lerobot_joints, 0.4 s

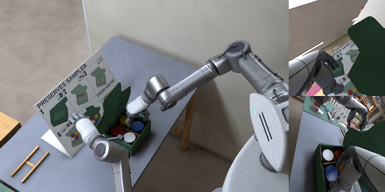R joints 61 53 -83 104 57 -39 16, 641 -144 94, 2 -10 -99, 54 84 -8, 37, tips 13 14 134, 16 85 135, 7 49 68, -11 46 61. L joints 26 13 -33 91 -25 -41 51, 759 72 184, 63 -11 -77, -76 13 -64, 53, tips 13 -16 134, 25 -85 136, 6 -85 135, -11 -87 131. Torso joints 770. Base. Camera 15 552 1354, 42 -50 -76, -76 -64 0
{"right_j1.pos": 60.9, "right_j2.pos": 52.9, "right_j3.pos": -83.2, "right_j4.pos": 104.4, "right_j5.pos": 57.4, "right_j6.pos": -38.7, "right_j7.pos": 16.2, "right_grip.pos": 35, "right_thumb_x.pos": 12.6, "right_thumb_y.pos": 13.8, "right_thumb_z.pos": 133.6, "right_index_x.pos": 16.0, "right_index_y.pos": 84.6, "right_index_z.pos": 135.4, "right_middle_x.pos": 7.0, "right_middle_y.pos": 48.7, "right_middle_z.pos": 67.7, "right_ring_x.pos": -11.3, "right_ring_y.pos": 46.2, "right_ring_z.pos": 60.5, "left_j1.pos": 26.4, "left_j2.pos": 12.7, "left_j3.pos": -32.8, "left_j4.pos": 90.5, "left_j5.pos": -25.1, "left_j6.pos": -41.2, "left_j7.pos": 50.7, "left_grip.pos": 51, "left_thumb_x.pos": 12.9, "left_thumb_y.pos": -16.0, "left_thumb_z.pos": 134.0, "left_index_x.pos": 25.0, "left_index_y.pos": -85.3, "left_index_z.pos": 135.5, "left_middle_x.pos": 6.1, "left_middle_y.pos": -85.2, "left_middle_z.pos": 135.3, "left_ring_x.pos": -10.9, "left_ring_y.pos": -86.5, "left_ring_z.pos": 131.2, "t1.pos": 769.8, "forward.pos": 0.0, "left.pos": 0.0, "turn_left.pos": 0.0}

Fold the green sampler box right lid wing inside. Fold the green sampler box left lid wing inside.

{"right_j1.pos": 66.2, "right_j2.pos": 61.2, "right_j3.pos": -81.2, "right_j4.pos": 109.9, "right_j5.pos": 64.8, "right_j6.pos": -38.3, "right_j7.pos": 14.6, "right_grip.pos": 34, "right_thumb_x.pos": 12.5, "right_thumb_y.pos": 15.3, "right_thumb_z.pos": 133.8, "right_index_x.pos": 16.1, "right_index_y.pos": 85.6, "right_index_z.pos": 135.4, "right_middle_x.pos": 7.0, "right_middle_y.pos": 47.6, "right_middle_z.pos": 78.5, "right_ring_x.pos": -11.2, "right_ring_y.pos": 43.6, "right_ring_z.pos": 70.8, "left_j1.pos": 26.6, "left_j2.pos": 12.8, "left_j3.pos": -32.8, "left_j4.pos": 90.9, "left_j5.pos": -24.8, "left_j6.pos": -41.6, "left_j7.pos": 50.5, "left_grip.pos": 51, "left_thumb_x.pos": 13.1, "left_thumb_y.pos": -16.3, "left_thumb_z.pos": 134.0, "left_index_x.pos": 25.0, "left_index_y.pos": -85.5, "left_index_z.pos": 135.5, "left_middle_x.pos": 6.2, "left_middle_y.pos": -85.4, "left_middle_z.pos": 135.3, "left_ring_x.pos": -11.0, "left_ring_y.pos": -86.3, "left_ring_z.pos": 131.2, "t1.pos": 767.1, "forward.pos": 0.2, "left.pos": -0.1, "turn_left.pos": 0.0}
